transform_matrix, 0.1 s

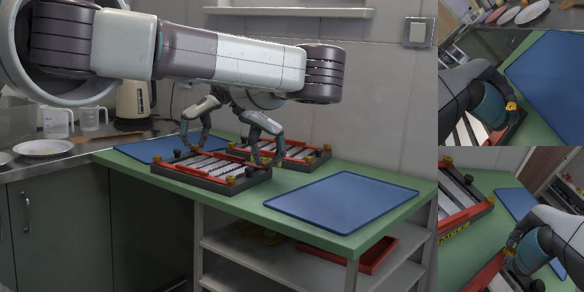R 746 -103 57, 0 0 -100, 49 -87 0, 17, tips 23 39 153, 30 80 155, 6 73 152. L 716 179 59, 0 0 -100, 94 -35 0, 17, tips 21 -39 153, 30 -77 154, 6 -75 154. Base. Camera -315 -945 477, 69 67 -27, 71 -71 2
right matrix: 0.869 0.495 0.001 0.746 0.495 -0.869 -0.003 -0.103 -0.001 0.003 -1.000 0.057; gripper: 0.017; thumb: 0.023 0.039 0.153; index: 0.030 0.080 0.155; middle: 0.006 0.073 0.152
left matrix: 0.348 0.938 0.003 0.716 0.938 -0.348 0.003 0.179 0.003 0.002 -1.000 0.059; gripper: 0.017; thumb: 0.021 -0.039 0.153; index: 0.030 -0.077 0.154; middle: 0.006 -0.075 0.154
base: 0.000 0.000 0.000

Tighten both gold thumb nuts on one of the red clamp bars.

right matrix: 0.869 0.495 0.000 0.746 0.495 -0.869 -0.001 -0.103 0.000 0.001 -1.000 0.057; gripper: 0.018; thumb: 0.023 0.038 0.153; index: 0.030 0.081 0.155; middle: 0.006 0.074 0.152
left matrix: 0.346 0.938 0.003 0.716 0.938 -0.346 0.004 0.180 0.005 0.001 -1.000 0.058; thumb: 0.021 -0.038 0.153; index: 0.031 -0.077 0.154; middle: 0.005 -0.075 0.154
